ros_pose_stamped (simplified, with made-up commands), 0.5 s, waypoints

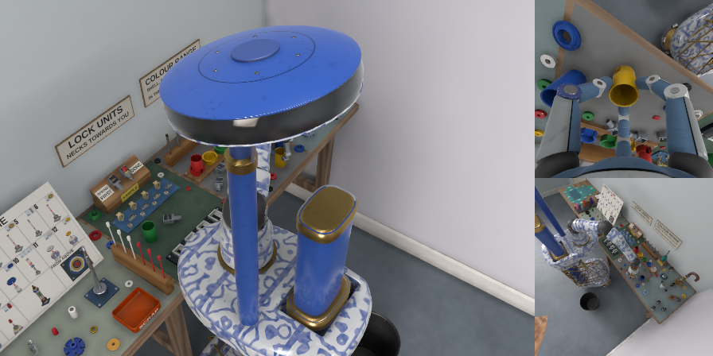R 299 -510 60, 1 0 -100, -1 100 0, 38, tips 0 -27 147, 23 13 146, -24 13 146. Base. Camera -475 653 1376, 40 -56 -72, -81 -58 0
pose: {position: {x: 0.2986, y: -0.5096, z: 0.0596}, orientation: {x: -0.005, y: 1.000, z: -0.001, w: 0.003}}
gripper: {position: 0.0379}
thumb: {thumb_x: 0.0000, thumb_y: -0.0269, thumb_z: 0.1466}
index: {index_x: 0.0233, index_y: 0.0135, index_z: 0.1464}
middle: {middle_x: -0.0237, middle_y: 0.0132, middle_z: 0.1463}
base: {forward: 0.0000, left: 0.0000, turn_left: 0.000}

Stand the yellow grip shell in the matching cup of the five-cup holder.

pose: {position: {x: 0.3030, y: -0.5071, z: 0.0793}, orientation: {x: 0.003, y: 1.000, z: -0.001, w: 0.003}}
gripper: {position: 0.0222}
thumb: {thumb_x: 0.0000, thumb_y: -0.0214, thumb_z: 0.1449}
index: {index_x: 0.0161, index_y: 0.0091, index_z: 0.1441}
middle: {middle_x: -0.0160, middle_y: 0.0091, middle_z: 0.1440}
